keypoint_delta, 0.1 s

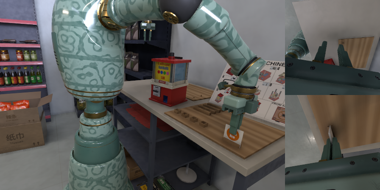R 314 263 490, 0 100 0, 86 0 50, 3. L 37 -44 1394, 0 100 0, 98 0 18, 30. Base. Camera 1143, 1 29 96, 100 -3 0

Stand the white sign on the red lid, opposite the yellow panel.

R499493499505501502497501498 L500500500500500500500500500 B500500500
